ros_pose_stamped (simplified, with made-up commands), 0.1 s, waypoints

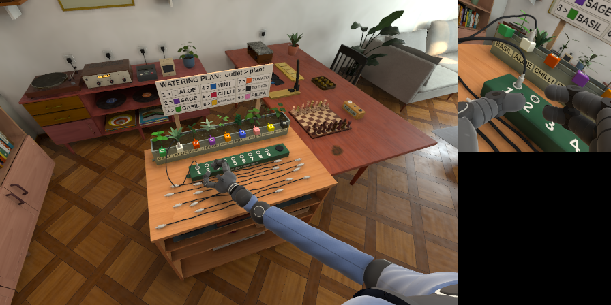R 810 -15 89, 85 49 -20, 53 -75 40, 23, tips 0 -24 159, 15 22 160, -15 22 160. Base. Camera 134 -17 921, 68 -10 -73, -14 -99 0
pose: {position: {x: 0.8096, y: -0.0152, z: 0.0891}, orientation: {x: -0.689, y: -0.355, z: -0.631, w: 0.033}}
gripper: {position: 0.0230}
thumb: {thumb_x: 0.0000, thumb_y: -0.0236, thumb_z: 0.1587}
index: {index_x: 0.0152, index_y: 0.0219, index_z: 0.1601}
middle: {middle_x: -0.0152, middle_y: 0.0218, middle_z: 0.1601}
base: {forward: 0.0000, left: 0.0000, turn_left: 0.000}

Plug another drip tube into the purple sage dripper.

pose: {position: {x: 0.7898, y: -0.0539, z: 0.0919}, orientation: {x: -0.677, y: -0.417, z: -0.607, w: -0.015}}
gripper: {position: 0.0222}
thumb: {thumb_x: 0.0000, thumb_y: -0.0228, thumb_z: 0.1588}
index: {index_x: 0.0152, index_y: 0.0215, index_z: 0.1602}
middle: {middle_x: -0.0152, middle_y: 0.0219, middle_z: 0.1607}
base: {forward: 0.0007, left: 0.0006, turn_left: 0.000}
